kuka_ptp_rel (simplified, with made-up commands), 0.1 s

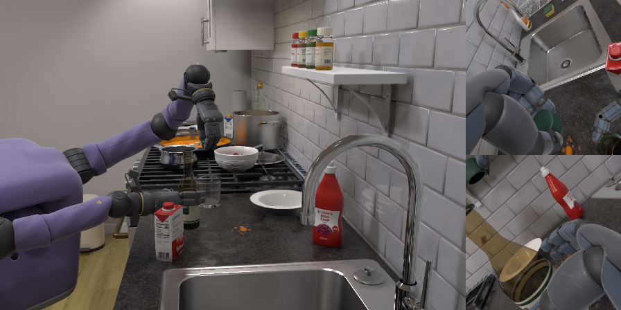R joints 93 -21 -85 66 18 -22 145, 494 363 103, -23 96 -15, 97 23 -1, 83, tips 17 -12 104, 26 92 107, 7 92 107. L joints 143 62 -92 81 104 -90 3, 547 399 252, -2 0 -100, -93 36 2, 20, tips 17 -21 105, 26 -57 107, 7 -57 107. Torso joints 206. Camera 1397 -519 494, -62 75 -22, 77 64 -1

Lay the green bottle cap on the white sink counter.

R: PTP_REL {A1 0.31, A2 2.31, A3 0.47, A4 3.56, A5 0.57, A6 -1.40, A7 -0.20}
L: PTP_REL {A1 -1.63, A2 -0.91, A3 0.81, A4 -3.10, A5 2.03, A6 -0.37, A7 -5.68}
L: GRIP(4.8)
L: SET_thumb({thumb_x 0.5, thumb_y -2.1, thumb_z -2.0})
L: SET_index({index_x 0.0, index_y 2.0, index_z -1.5})
